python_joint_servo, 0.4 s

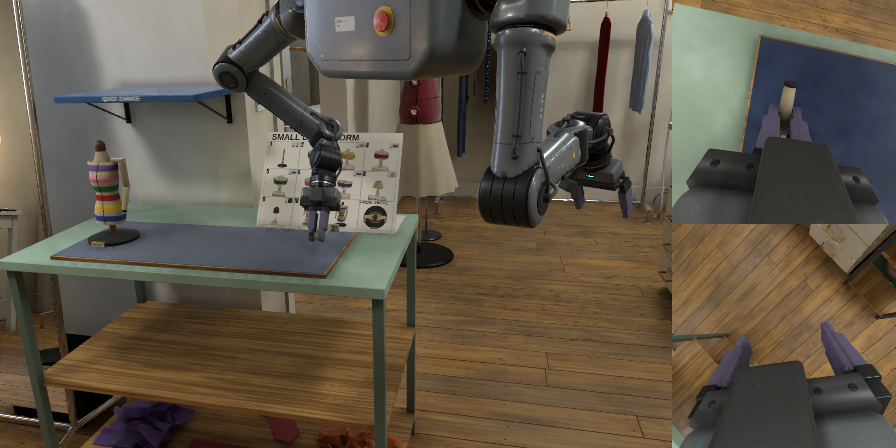R joints -17 6 -10 121 14 -74 -2, 429 -219 959, 50 0 -87, 0 -100 0, 94. L joints -24 66 -28 112 -69 -14 -39, 55 324 860, -45 -31 -84, -55 84 -1, 16. Torso joints 574. Base. Camera -832 -763 1327, 63 72 -30, 74 -67 -4
right.servo_j([-0.290, 0.098, -0.180, 2.114, 0.239, -1.293, -0.037])
right.gripper.move(0.094)
left.servo_j([-0.427, 1.160, -0.490, 1.957, -1.209, -0.250, -0.685])
left.gripper.move(0.016)
torso.move(0.574)
base.move(0.000, 0.000, 0.000)

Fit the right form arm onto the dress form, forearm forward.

right.servo_j([-0.289, 0.099, -0.181, 2.114, 0.240, -1.294, -0.036])
left.servo_j([-0.490, 1.281, -0.432, 2.102, -1.188, -0.190, -0.585])
left.gripper.move(0.001)
